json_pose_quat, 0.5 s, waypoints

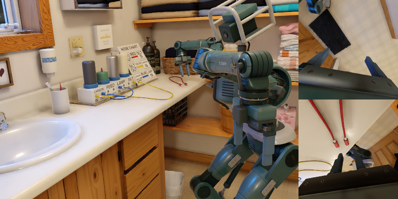R 42 -653 74, 1 50 -87, -100 3 1, 32. L 355 580 123, 0 0 -100, 0 100 0, 110. Base. Camera 747 1157 442, -23 -94 -26, -97 25 -5
{"right": {"position": [0.042, -0.653, 0.074], "rotation": [0.183, -0.673, 0.693, 0.183], "gripper": 0.032}, "left": {"position": [0.355, 0.580, 0.123], "rotation": [0.001, 0.000, 1.000, 0.000], "gripper": 0.110}, "base": [0.000, 0.000, 0.000]}

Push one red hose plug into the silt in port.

{"right": {"position": [0.043, -0.654, 0.015]}, "left": {"position": [0.355, 0.579, 0.123]}}
